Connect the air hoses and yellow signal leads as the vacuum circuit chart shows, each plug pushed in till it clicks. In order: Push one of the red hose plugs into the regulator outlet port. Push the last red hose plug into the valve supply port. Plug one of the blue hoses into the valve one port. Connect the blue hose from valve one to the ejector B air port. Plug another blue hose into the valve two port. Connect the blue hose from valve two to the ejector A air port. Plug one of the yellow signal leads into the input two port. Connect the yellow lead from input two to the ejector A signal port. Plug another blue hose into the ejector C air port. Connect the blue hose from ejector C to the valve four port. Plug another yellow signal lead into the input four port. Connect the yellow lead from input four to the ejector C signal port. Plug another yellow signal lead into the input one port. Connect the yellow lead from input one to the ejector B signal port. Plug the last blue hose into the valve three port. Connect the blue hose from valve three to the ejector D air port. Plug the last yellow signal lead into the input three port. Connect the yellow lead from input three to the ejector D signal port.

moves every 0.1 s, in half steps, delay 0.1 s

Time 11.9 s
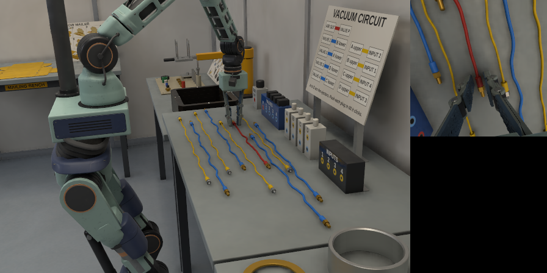C520 R518635667500600501402501480022e484501617

Re498498502
hold
hold
hold
hold
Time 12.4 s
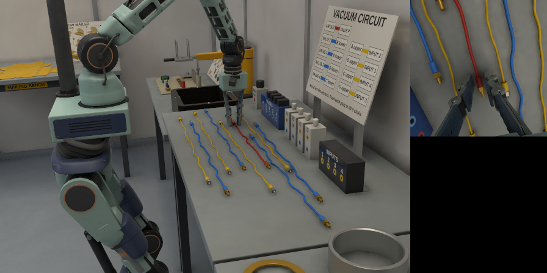C520 R518635667500600501402500480023e484501617

R500500500500500500478
hold
hold
hold
hold
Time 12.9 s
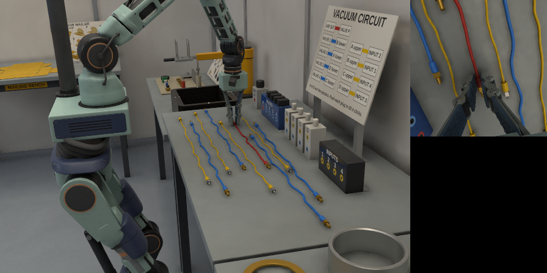C520 R518635667500600501402500480011e484501617

hold
R500484502500504500500
R499456504500510500500
R497430514500528500500
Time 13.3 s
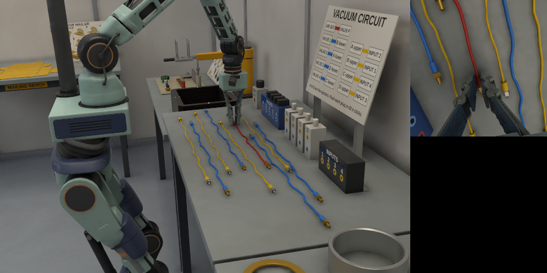C520 R518632668500600501402501482011e482498617

R498416528500550500500
R500416547498564500500
R500426567498568500500
R502444582500570500500
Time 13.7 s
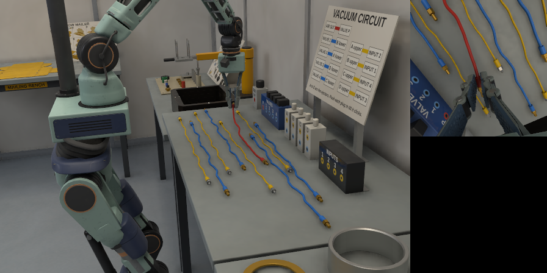C520 R518617673501600501401501514011e475492618

R508464594500570500500
R511486601500570500500
R514508603500570500500
R518528596502568498500
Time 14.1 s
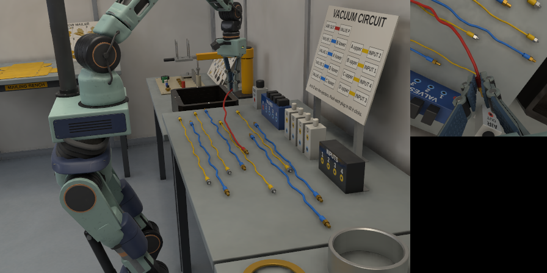C520 R519608696500600500426500567011e472500636

R523544591502570498500
R528560580502566498500
R532576568500558498500
R534572548503542497500
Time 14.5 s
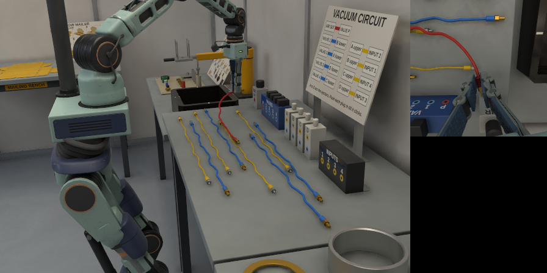C520 R523616713500600500463500593011e473515648

R535550526503518497500
R528524510
hold
hold
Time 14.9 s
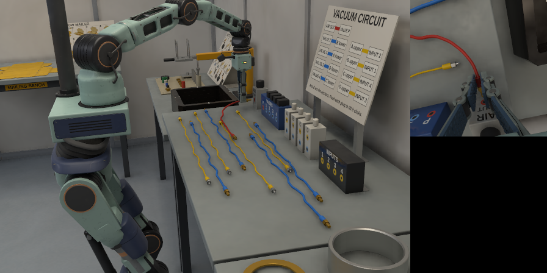C520 R530627720501600500480500598011e476534654

hold
hold
R508500500
R516500501500502500500
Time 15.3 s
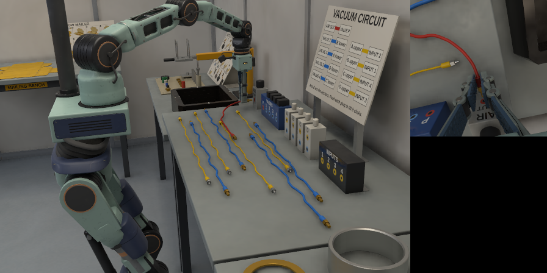C520 R530628720501600501480500598011e476533654

R518502502502502500500
R518500502506500501500
R520498502508500500500
R530498504509500496500
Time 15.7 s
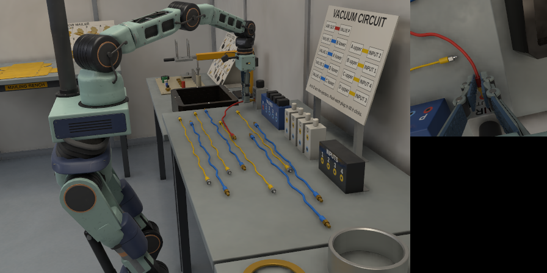C520 R533628720500600502481498598011e478537654

R536498506508500493500
R536496506506500491500
R536494506
R524494503
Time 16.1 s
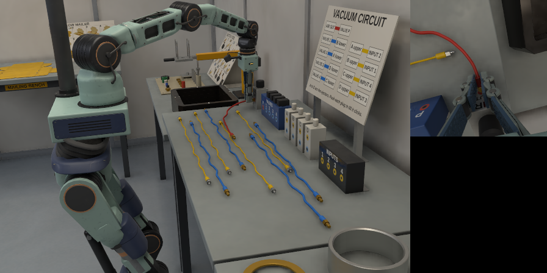C520 R536627721501600507481494598011e479538652

R512498501503500497500
R500502500502500502500
R498502500
R498502498500500502500
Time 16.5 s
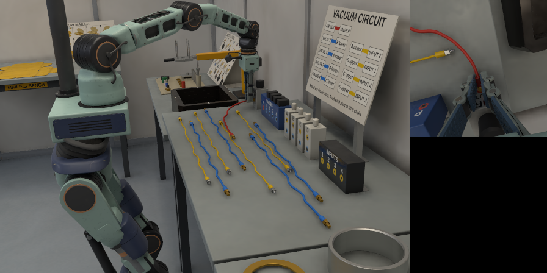C520 R536627721500600507480493598011e480537652

hold
hold
R498504498500502502512
hold
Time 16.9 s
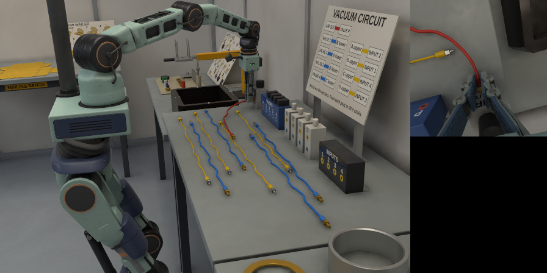C520 R536627721499600508480492598011e480538652

R500500500500500500500
hold
R500494500
R495468497
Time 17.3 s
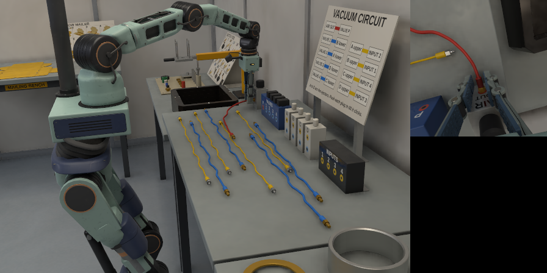C520 R536628721499600507481492598023e480537651

R488440489500504500500
R475430466498520500500
R464438441498538500500
R458446419498550500500
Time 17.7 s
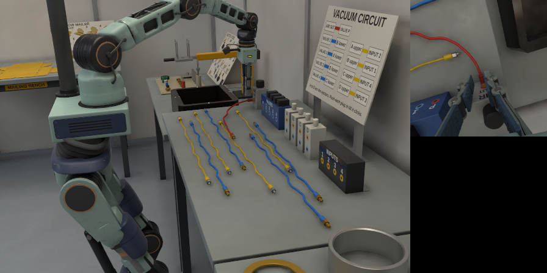C520 R533618717500600507487493599023e477524649

R457462396496560501500
R460480383495564503527
R465490378495566503500
R470498375495566503500
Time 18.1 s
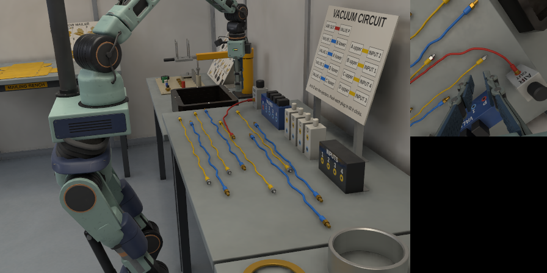C520 R524609693503600506535494593024e465493635

R471504371495568503500
R474506374495566505500
R478510376497564505500
R480516377497564503500
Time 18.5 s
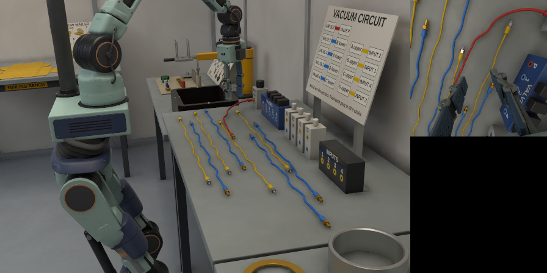C520 R518609665503600503577496564050e459483625

R482522375495566503500
R486526395497554503500
R491532420497536503500
R494526452498520502500
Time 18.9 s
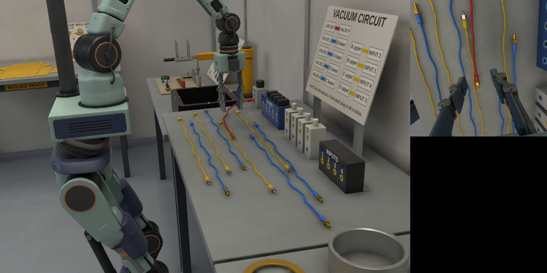C520 R515615640501600501597499525050e459480620

R498514483
R500502498
hold
hold
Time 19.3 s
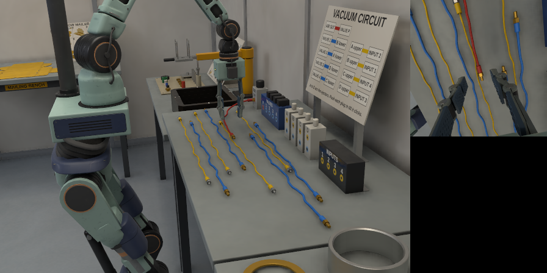C520 R514617636501600500598499519050e459481620

R500514502500500500473
R499528504
R499542506
R501546504
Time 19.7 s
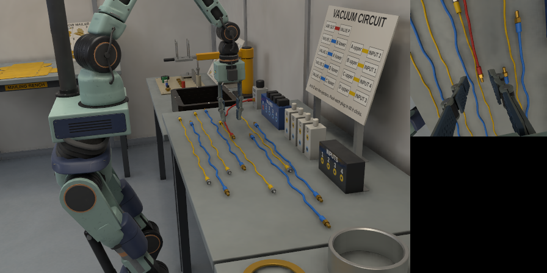C520 R514620637501600500598499520036e461482621

R502540502
R500532502
R498528502
R502526500
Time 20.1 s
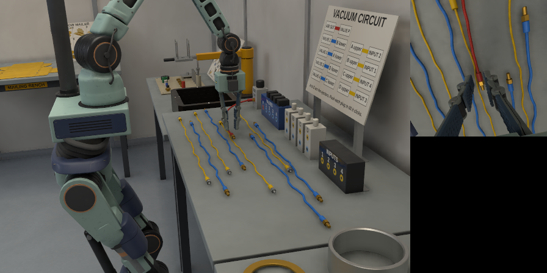C520 R514630637501600500598499520023e467488624

R512516503
R521506505
R524500503
R524500503
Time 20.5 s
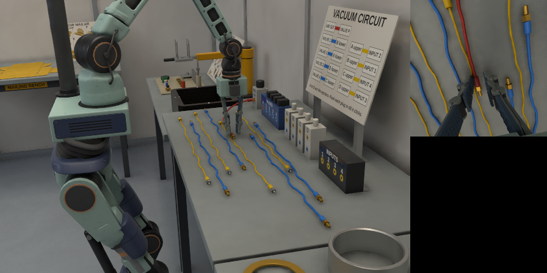C520 R517633638501600500598499520023e470490625

R516502503
R506506501
R498508500e508504493
R498512500
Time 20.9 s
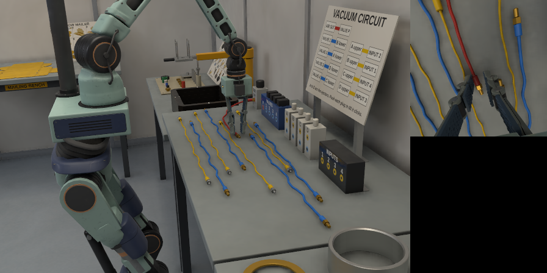C520 R520633639501600500598499520023e471491625

R498510500
R498506500
hold
hold
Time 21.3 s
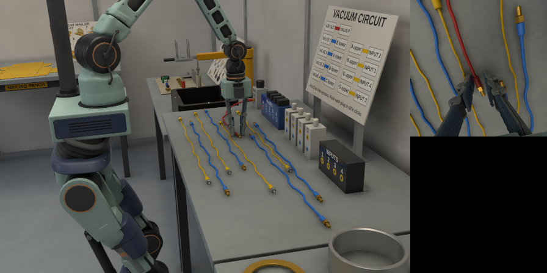C520 R520635638501600500598499520023e472492625

R500500500500500500490
R500500500500500500490
R500500500500500500490
R500500500500498500486
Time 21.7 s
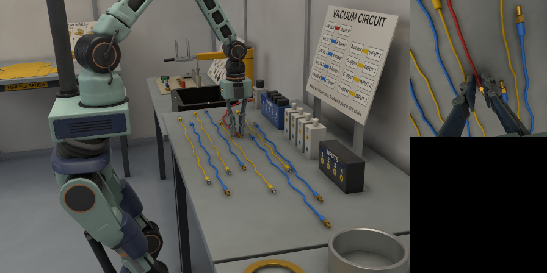C520 R520635638501600500598499520012e472492625

hold
hold
hold
hold
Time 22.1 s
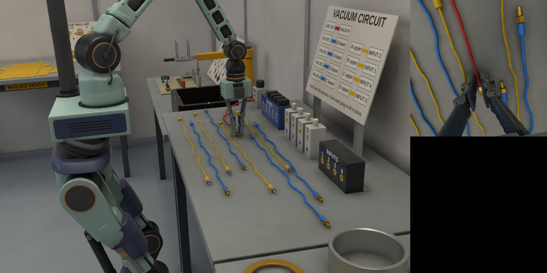C520 R520635638501600500598499520011e472492625

R500494500
R500468500500498500500
R499436504500490502500
R498404510500470502500
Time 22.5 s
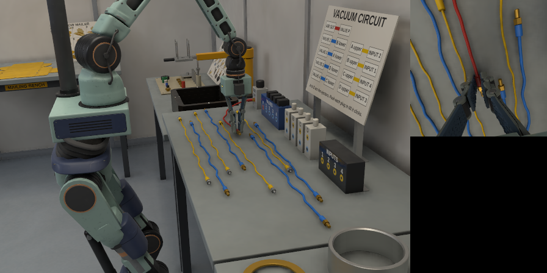C520 R520630639501600500598499522011e471490624

R500384518500450500500
R499380531500440500500
R503382544498438502500
R506394565498438502500
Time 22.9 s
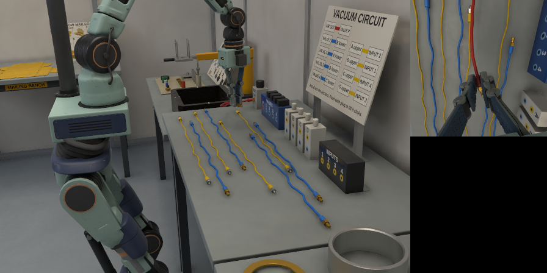C520 R519602645501600500580499561011e457478616

R512414587500438502500
R518452606500436502500
R526494616500436502500
R530538613500438500500
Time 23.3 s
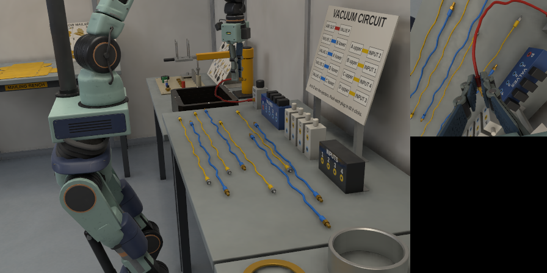C520 R523591666500600499543500590011e459481621

R532570599502438500500
R530592580504438499500
R531606564504440499500
R532614550502450498500
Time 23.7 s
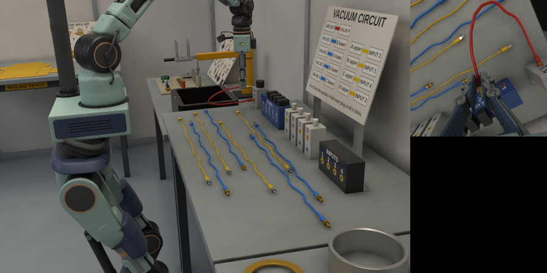C520 R528606683500600499504501600011e469493630

R533612538502464498500
R530584523502480498500
R526552512
R516522503
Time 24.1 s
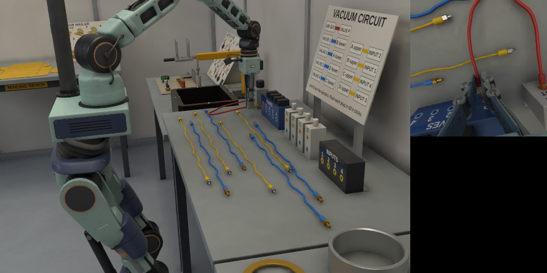C520 R536627690500600500481500598011e481513638

hold
hold
hold
R508500502
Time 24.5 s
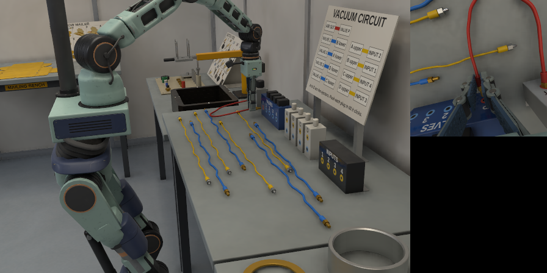C520 R536628690501600500481500598011e481514638

R513498505
R516500503
R516500503500500498500
R520498504501500496500
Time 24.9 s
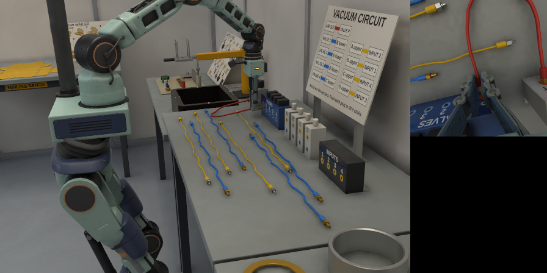C520 R539628691500600500481500598011e482516639

R527496506501500494500
R534496505504500493500
R536494506504500491500
R533494507
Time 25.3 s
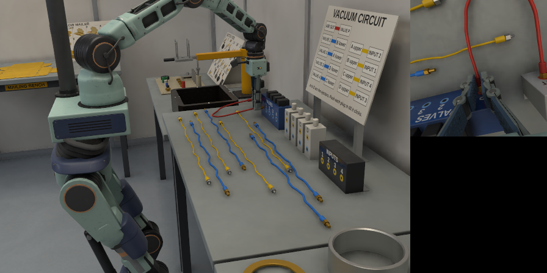C520 R541627692501600500481500598011e483518639

R523494505
R512496503501500496500
R498500500500500502500
R496502499
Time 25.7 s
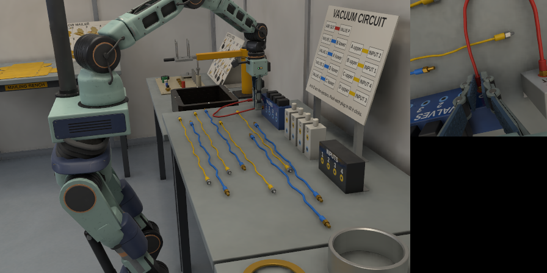C520 R542627692502600500481500598011e483518639

R496502499500500502500
hold
hold
R498502500500500502512
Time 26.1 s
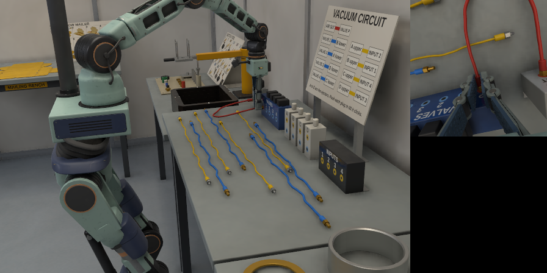C520 R542627692501600500481500598011e483518639

hold
hold
hold
R498494500
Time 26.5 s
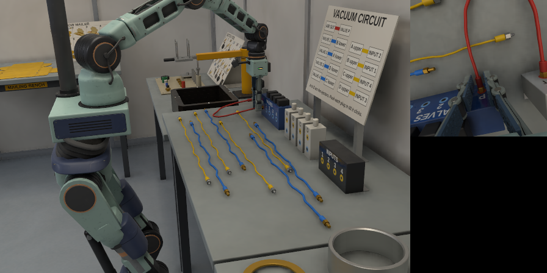C520 R542628692500600500481500598023e483519639

R495468497500498500500
R488438489500492500500
R477424466500466500500
R464426439500438500500
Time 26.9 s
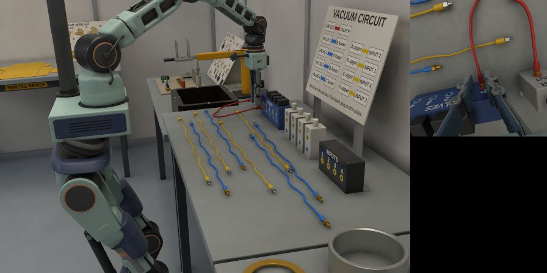C520 R540619690501600500475500597023e482513637

R466446413500426500500
R472470396500424502527
R478488387500422502500
R484496386500422502500
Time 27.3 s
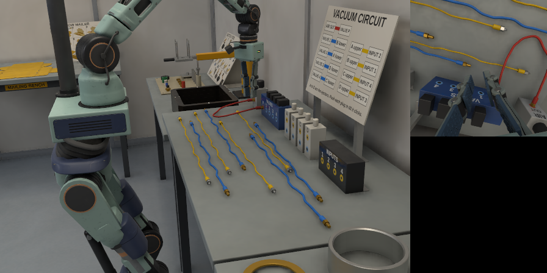C520 R533609670501600501428501570026e477495622

R489504383498422502500
R495512384498424502500
R498520387498424502500
R499526391500426502500
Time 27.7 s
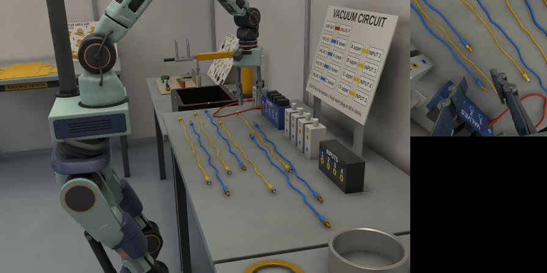C520 R531610645502600501402502518050e476487604

R501530418500446502500
R502532445498466502500
R499522475498484502500
R499508494500496500500
